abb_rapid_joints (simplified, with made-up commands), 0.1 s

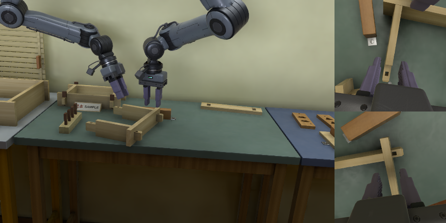R joints 22 37 -72 105 -58 -59 119, 264 -128 98, 10 3 -99, 18 -98 -1, 34. L joints 3 29 -51 101 -42 -42 18, 271 19 100, 8 -45 -89, -98 -18 1, 34. Torso joints 676. Base. Camera -817 -783 484, 83 45 -31, 49 -87 6
T_ROB_R: MoveAbsJ [21.6,37.2,-72.3,105.4,-58.1,-58.6,118.8], v10, fine, tool0;
T_ROB_R: g_MoveTo 34.2;
T_ROB_L: MoveAbsJ [3.1,29.1,-51.2,100.9,-42.3,-42.4,18.4], v10, fine, tool0;
T_ROB_L: g_MoveTo 33.7;
Set_torso [675.9];
Set_base [0.0,0.0,0.0];

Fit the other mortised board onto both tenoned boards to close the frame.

T_ROB_R: MoveAbsJ [21.6,37.1,-72.4,105.4,-58.1,-58.6,118.8], v10, fine, tool0;
T_ROB_L: MoveAbsJ [3.1,29.2,-51.2,100.9,-42.3,-42.4,18.4], v10, fine, tool0;
Set_base [0.0,0.0,1.1];
